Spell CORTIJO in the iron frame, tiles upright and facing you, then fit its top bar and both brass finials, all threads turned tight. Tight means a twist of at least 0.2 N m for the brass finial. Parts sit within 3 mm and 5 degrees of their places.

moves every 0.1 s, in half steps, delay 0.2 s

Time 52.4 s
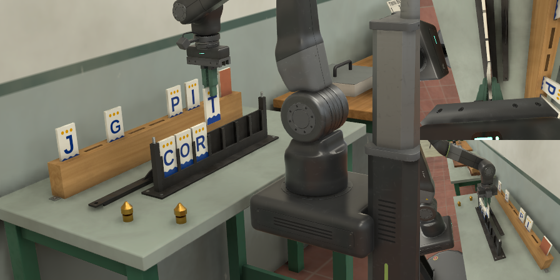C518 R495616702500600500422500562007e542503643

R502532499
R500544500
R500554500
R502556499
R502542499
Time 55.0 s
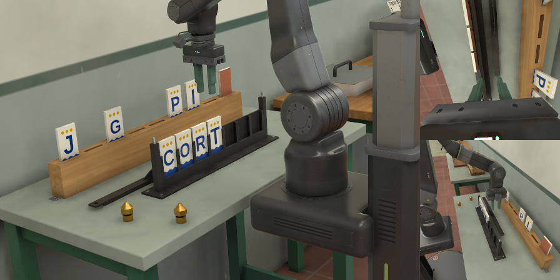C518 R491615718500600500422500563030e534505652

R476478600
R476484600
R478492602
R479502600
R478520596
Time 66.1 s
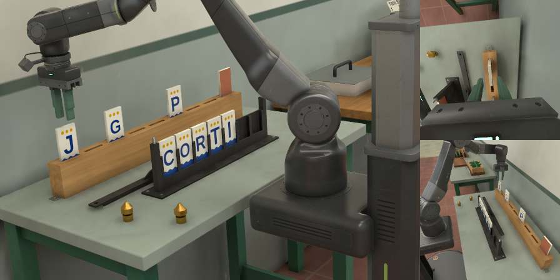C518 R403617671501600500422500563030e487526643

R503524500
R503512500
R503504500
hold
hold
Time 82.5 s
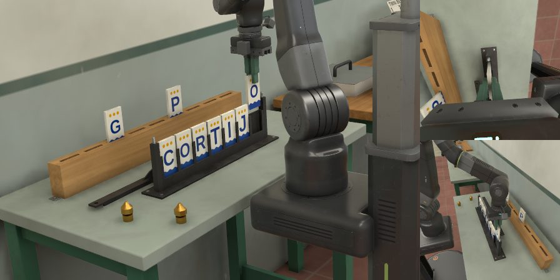C518 R525618739500600500578500437007e540507664

R499542498
R502554499
R502556499
R500544497
R500528497
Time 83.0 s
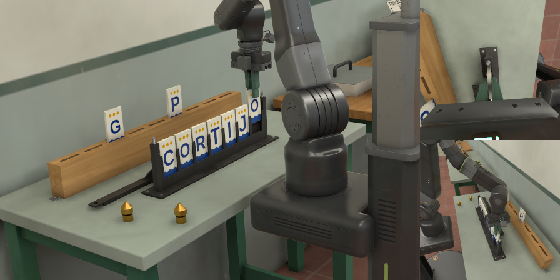C518 R525629739500600500578500437007e538510670

R499514498
R500506497
hold
R502500499
hold
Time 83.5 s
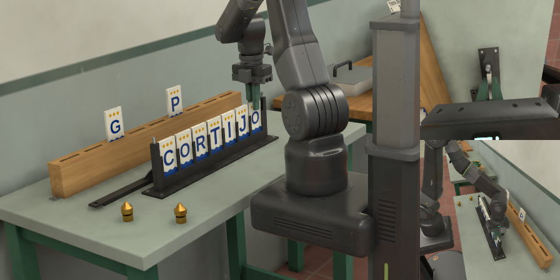C518 R525637739500600500578500437007e536512675

hold
R500500497500500500523
hold
hold
hold
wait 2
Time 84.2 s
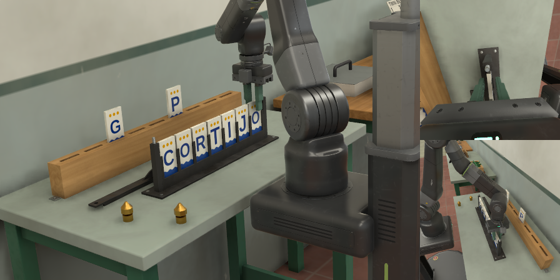C518 R525637739500600500578500437030e536512675

R499498498
R499488498
R499474498
R495450494
R484434484
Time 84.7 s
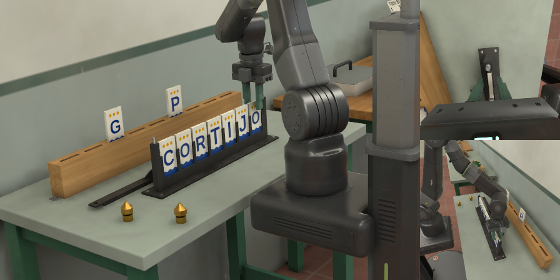C518 R525635739500600500578500437030e536512674

R459444463
R434466445
R422486437
R418498435
R420508434
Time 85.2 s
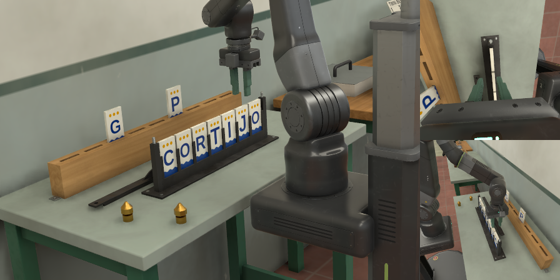C518 R514623730500600500578500437030e537507662

R420512434
R421516436
R421520436
R419524437
R421526436
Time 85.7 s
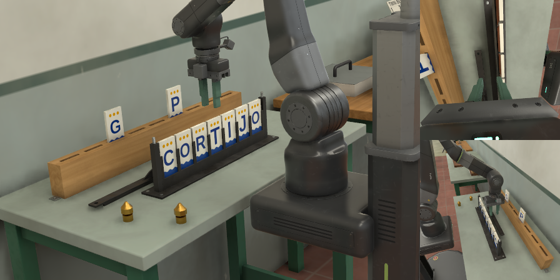C518 R492626713500600500578500437030e532507655

R422530437
R423534439
R426542442
R430546444
R439548452
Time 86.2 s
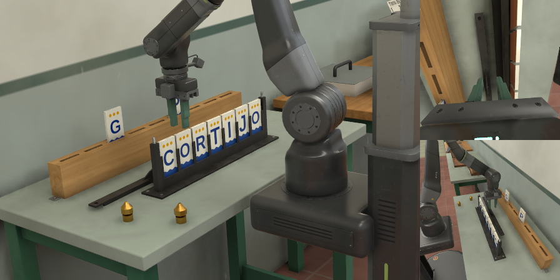C518 R471634696500600500578500437030e520509652

R454550463
R474542478
R488530489
R497518497
R502510499
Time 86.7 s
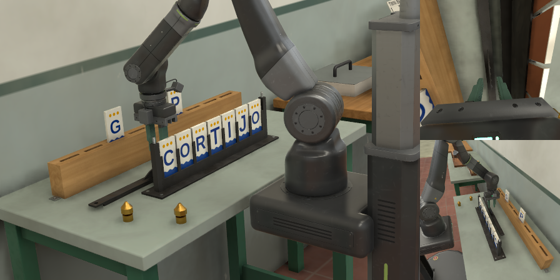C518 R458647686500600500578500437030e505515651

R503504500
hold
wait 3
R503498500
R504498502
hold
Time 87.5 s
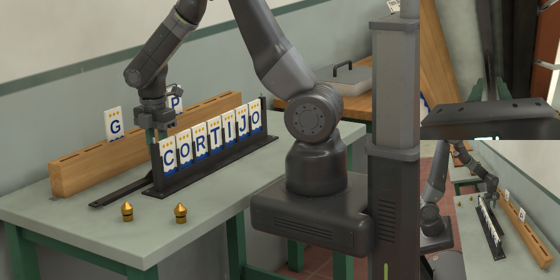C518 R458649686500600500578500437030e503517652

hold
hold
R502508499
R502520499
R502534499500498500500
R503540500
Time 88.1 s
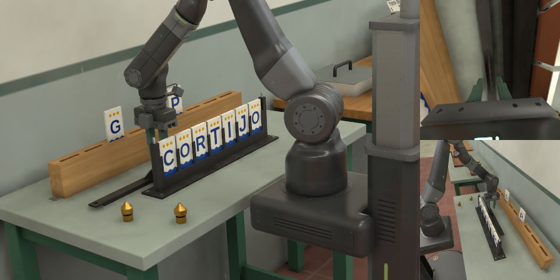C518 R458650686500600500578500437030e503517652

R503534500
R502520499
R502510499
R502504499
hold
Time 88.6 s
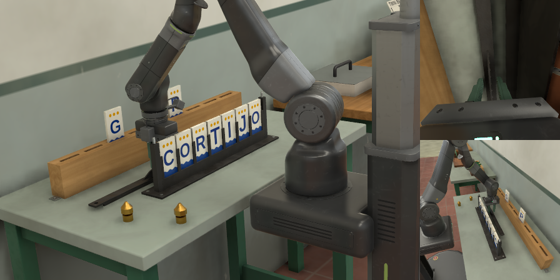C518 R458658686500600500578500438030e496521655

hold
R503500500500500500470
hold
hold
hold
hold
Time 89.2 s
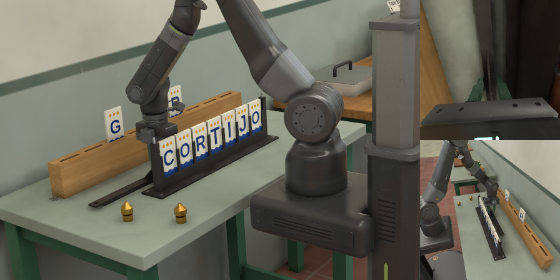C518 R458659686500600500578500438030e496522655

hold
R502498499
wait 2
R502486499
R503470500
R504444502
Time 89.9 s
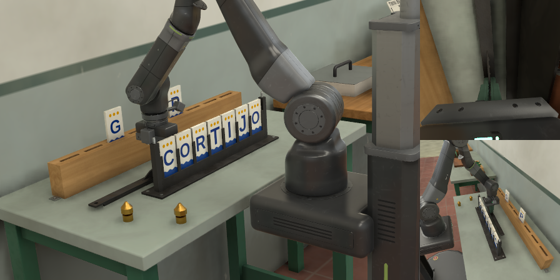C518 R458659686500600500578500438003e496522655

R508422504
R522408508
R537406513
R551410520
R560416526
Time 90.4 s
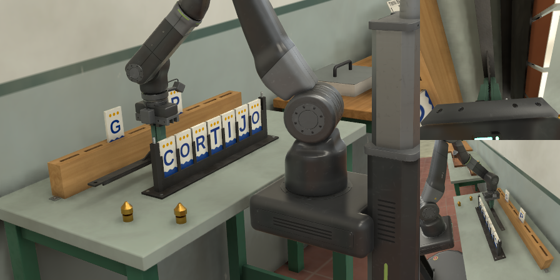C518 R460644687500600500578500438003e508514651

R568424529500502500500
R574430530
R581440532
R585454536
R581480535
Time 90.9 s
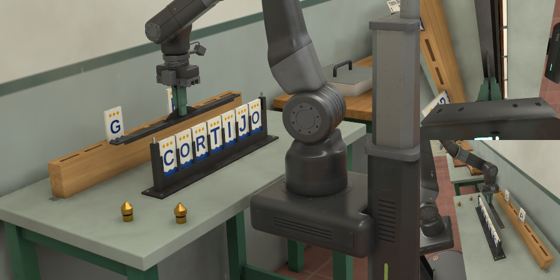C518 R477622694500600500578500437003e531505646

R567504528
R541520518
R518526509502500499500
R504520502
R500510497
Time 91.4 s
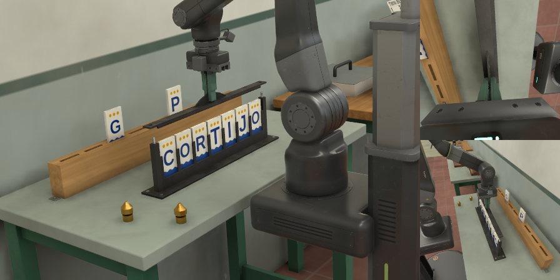C518 R495619702500600500578500437003e540503644

hold
hold
R500498500
hold
hold
hold
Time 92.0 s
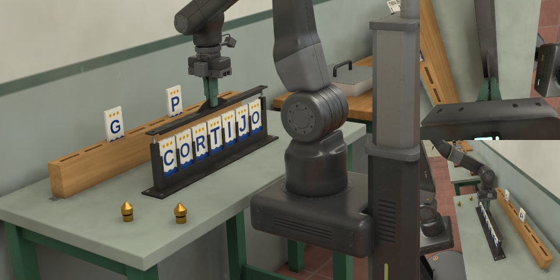C518 R495622702500600500578500437003e539504646

R502502499
R502508499
R502510499
R500510500
R502508499
R502506499
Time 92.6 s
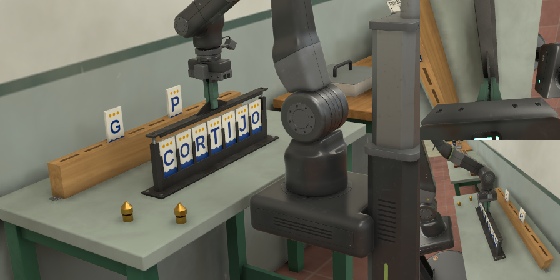C518 R495624702500600500578500437003e538504646

hold
hold
hold
R502504499
R502510499
R500510500
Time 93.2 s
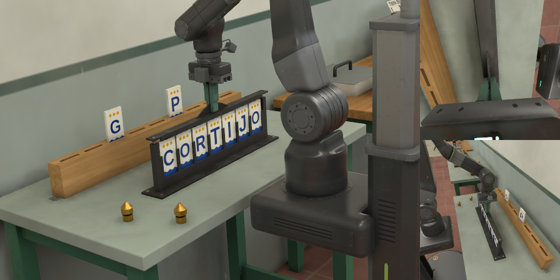C518 R495625702500600500578500437003e537504647

R499508498
R500504497
R502500499
hold
hold
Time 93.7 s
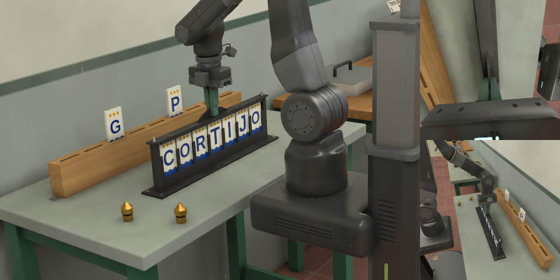C518 R495628702500600500578500437003e535505649

hold
hold
R500500500
hold
hold
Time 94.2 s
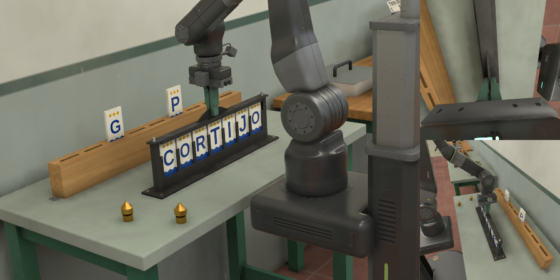C518 R495628702500600500578500437003e535505649

hold
R500502500500500500527
hold
hold
hold
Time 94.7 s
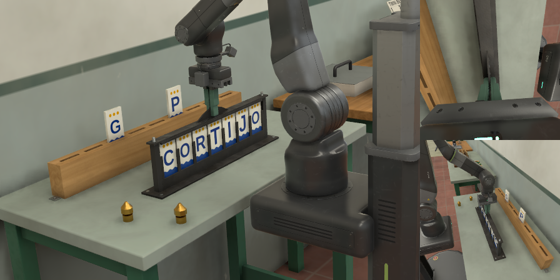C518 R495628702500600500578500437003e535505649

hold
hold
R502494499
R502482499
R495466491
R488452479500498500500
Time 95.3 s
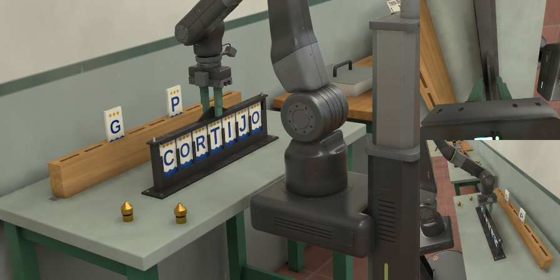C518 R495628702500600500578500437030e535505649

R474454456500490500500
R458470431500478500500
R447486414500464500522
R445496411500450500500
R445502411498442501500
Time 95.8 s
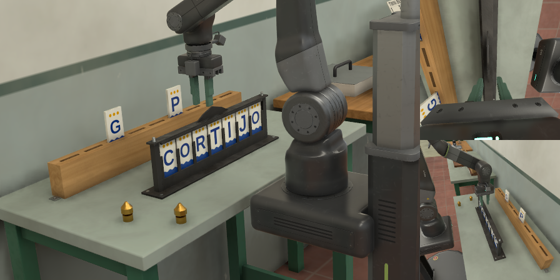C518 R488618691500600500585500447030e541503641

R445506411498438501500
R446508410498438501500
R445510408498438501500
R445514411499438498500
R443518412499438498500
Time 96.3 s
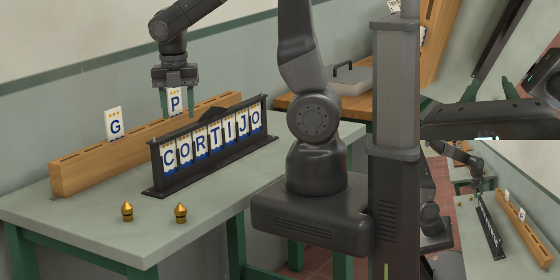C518 R473619666500600501600500498052e540503636

R443522412498438501500
R446526412498438501500
R448532416498438501500
R447538417498438501500
R449546420498442501500
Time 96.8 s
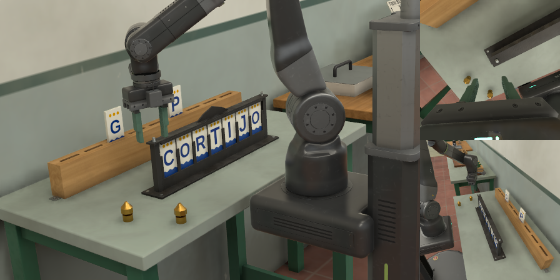C518 R458624642500600501585499553052e529505632

R453554425498448501500
R459562435498458501500
R468568451498474501500
R480560470498488501500
R491544486
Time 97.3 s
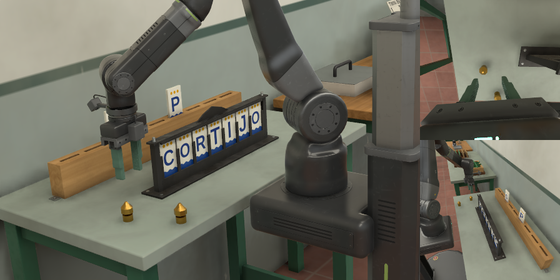C518 R446639622500600501552500586052e511512623

R499528496
R502516499
R503506500500500500500
hold
R501500502
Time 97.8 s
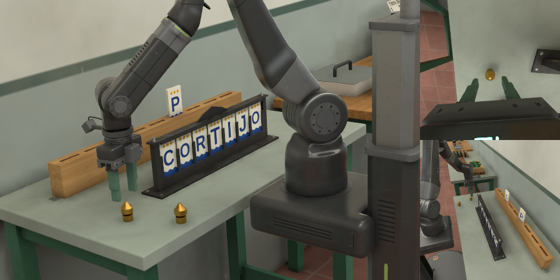C518 R443648619500600500549500587052e501517618

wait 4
R503496503
hold
hold
hold
R503510500
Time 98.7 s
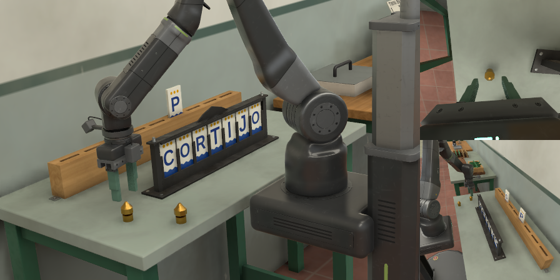C518 R443648620500600500549500587052e501517619

R503522500
R503536500
R500544500
R501540502
R501526502
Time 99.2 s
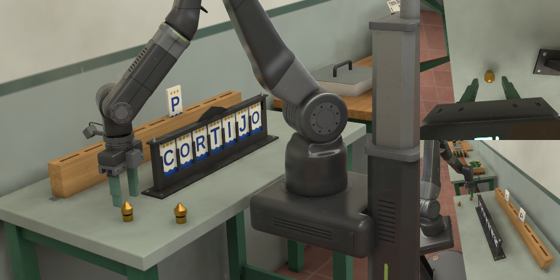C518 R444653619500600500549500587052e498519618

R503512500
R503506500
hold
hold
R501498502500500500460
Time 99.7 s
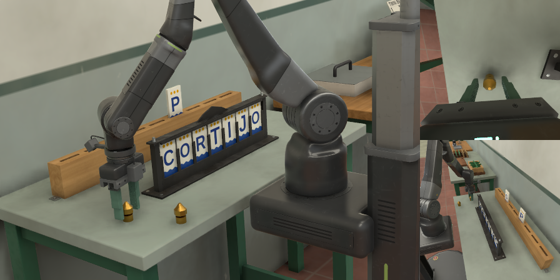C518 R444659619500600500549500587052e493522616

R501498502500500500460
R503500500500500500460
hold
R503498500500500500460
R501498502500500500472
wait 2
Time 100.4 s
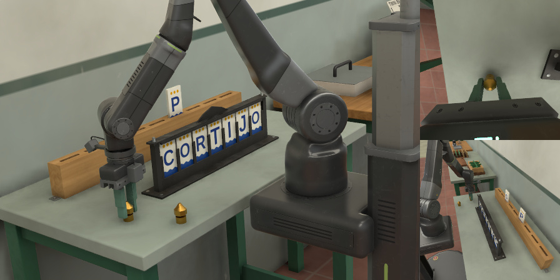C518 R444660620500600500549500587028e493522616

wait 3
R503486500
R501468502
R505442509
R508420516498498501500
R516408531498496501500
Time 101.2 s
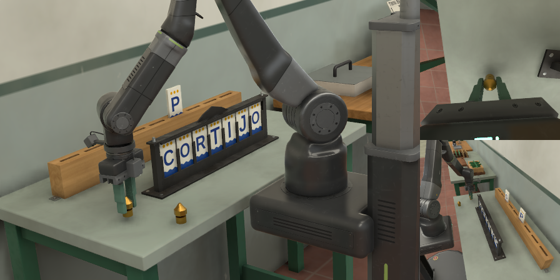C518 R444655620500600500549500587028e495521617

R521408547500492500500
R526412559502492499500
R528416565502492499500
R532420570500492500500
R533426574500492500500
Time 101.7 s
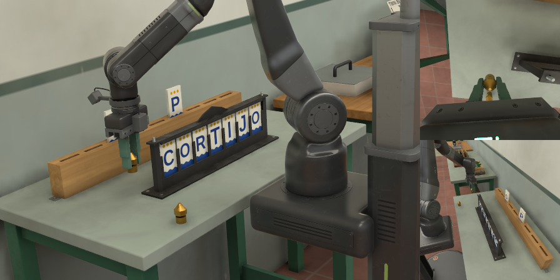C518 R448632631500600500544500590028e514510626

R530438571500492500500
R528452565502494499500
R525470555502496499500
R520486546
R515504534
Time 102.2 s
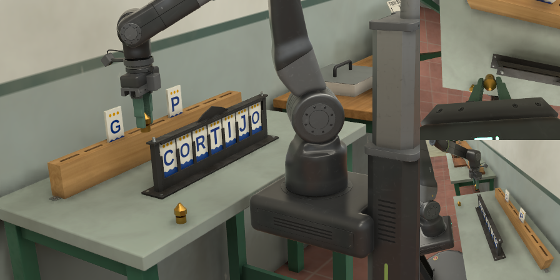C518 R456615650500600500538500592028e530505633

R510516525
R506524513501498502500
R504524505
R503520500500500500500
R501514502
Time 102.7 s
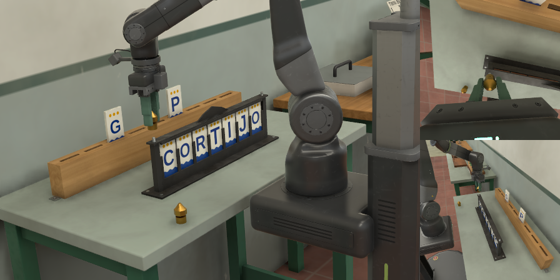C518 R459618657500600500537500593028e531504635

R501508502
R502506499
R502502499
hold
hold
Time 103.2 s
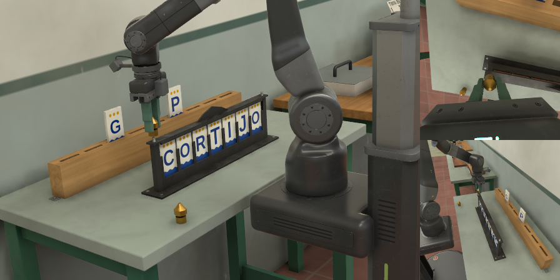C518 R459622657500600500537500593028e528505635

R502500499
R502504499
R502506499
R503508500
R503510500
R503508500
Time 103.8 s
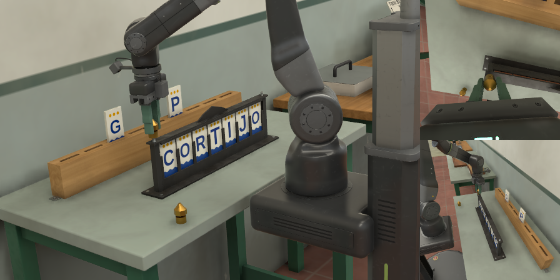C518 R459623656500600500537500593028e527505635

R503504500
hold
hold
R503500500500522500500
R503500500500550500500
